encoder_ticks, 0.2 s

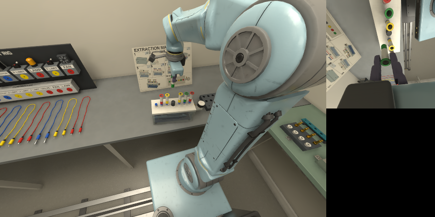R joints -2 1 -1 107 -25 85 74, 429 6 285, 0 -1 -100, -99 13 0, 20. Torso joints 487. Base. Head -15 52. Camera 13 165 608, 60 -16 -79, -26 -97 0
2023,2065,2035,3264,1765,3014,2889,20,487,0,0,2048,1877,2639

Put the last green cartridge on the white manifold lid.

1976,2062,2077,3254,1757,3032,2976,0,487,0,0,2048,1877,2639
